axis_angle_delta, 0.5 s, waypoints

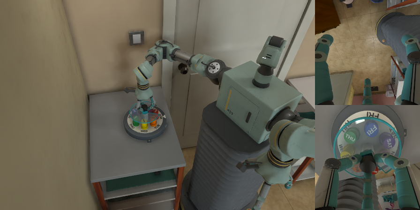R 348 -410 952, 0 0 -100, -93 -37 0, 30, tips 0 -22 146, 20 11 146, -20 12 146. L 337 301 1220, 0 0 -100, 0 -100 0, 142, tips 0 82 147, 71 -41 147, -71 -41 147. Base. Camera 799 439 1930, -38 -60 -71, -85 53 0

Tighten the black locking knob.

right position: -0.1 0.1 0.1; rotation: 0.00 0.00 -1.00 15.5; gripper: 1.5; thumb: 0.0 1.1 -0.5; index: -1.4 -0.8 -0.7; middle: 1.4 -0.9 -0.7
left position: 0.0 0.0 0.0
base: 0.0 0.0 0.0
